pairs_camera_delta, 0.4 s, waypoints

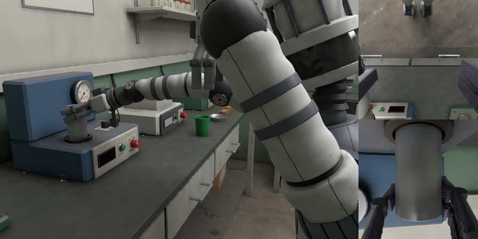R -342 -20 1009, -91 28 31, -25 24 -94, 59. L 72 -76 684, 1 97 25, -38 23 -90, 120. Camera 418, -1 -97 -25

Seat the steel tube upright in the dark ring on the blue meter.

R: position x=+1 y=+8 z=+2 grip=-10 | L: position x=+0 y=+0 z=+0
